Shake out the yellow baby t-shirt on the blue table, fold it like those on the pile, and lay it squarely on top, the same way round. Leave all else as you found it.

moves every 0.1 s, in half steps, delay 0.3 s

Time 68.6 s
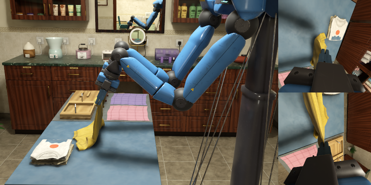C517 R458606598459591499409459498003e552595608 L460606540458591500409458498002e552593519

R539538502501500502500 L538536500
R540536501 L539536502
R540536501 L540536501498500501500
R538536500 L540536501
R538538500 L539536502
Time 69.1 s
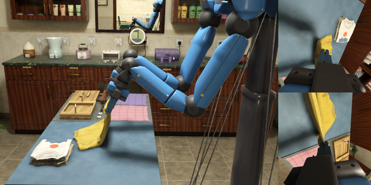C517 R469616598458591500409458498003e565600609 L470616540458591500409458498002e564598516

R539538502 L538538500
R539538502 L538538500
R538536500 L538536500
R538536500 L538536500
R540538501 L540538501
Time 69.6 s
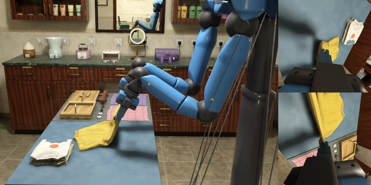C517 R480627598458591500409458498003e579603611 L481627540458591499409458498002e576602513

R540538501 L539538502
R540536501 L539536502
R539536502 L540536501
R539536502 L540536501
R540536501 L540536501
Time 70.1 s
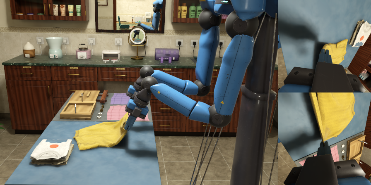C517 R490637598458591500409458498003e592604613 L492637541458591499409458498002e588604508

R540534501 L540534501
R540532501 L540532501
R543532501 L542532500
R543532501 L543532501
R545530500 L543532501
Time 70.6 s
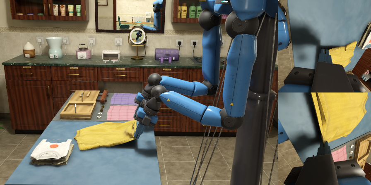C517 R501647599458591500409458498003e605603616 L503647541458591499409458499002e598604503

R543528501 L542530500
R535524499 L535524499
R526518500 L526516500
R513508501 L514508500
R503502501
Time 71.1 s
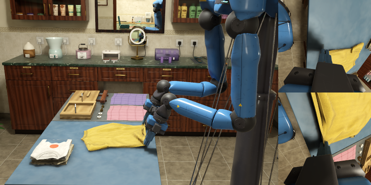C517 R513655599458591500409458498003e616601619 L514655541457591499410457498002e606603497

hold
hold
hold
hold
R500500500498498501511
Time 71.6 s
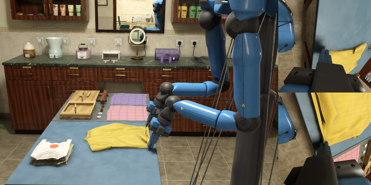C517 R515657599458591500409458498003e617600620 L517657541458591499409458498002e608603496

hold
R500500500500500500500
hold
R500498500500500500512
R503498501
L500500500
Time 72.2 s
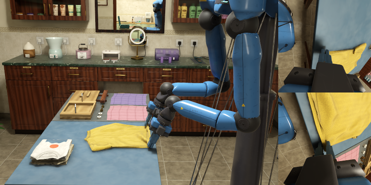C517 R515657599457590499410457498014e618600620 L517657541458591499409458498002e608603496

R504498500
R507496500
R512494500
R517490501500500500503
R518480503
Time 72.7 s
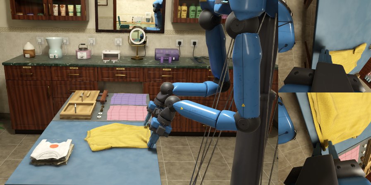C517 R516656599457590499410457498026e619600620 L517657541458591499409458498002e608603496

R517468504500500500504
R507454507
R496448512
R494466509
hold
